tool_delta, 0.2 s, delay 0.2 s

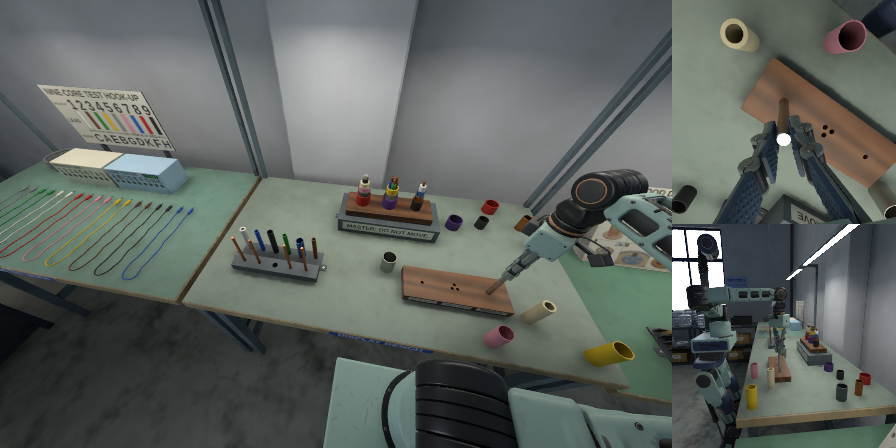R 475 531 311, 0 100 1, -77 0 -64, 15. Base. Head 10 48. Camera 1553, 0 74 67, 100 0 0

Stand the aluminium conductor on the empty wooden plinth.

R501500512501500500494 E501500
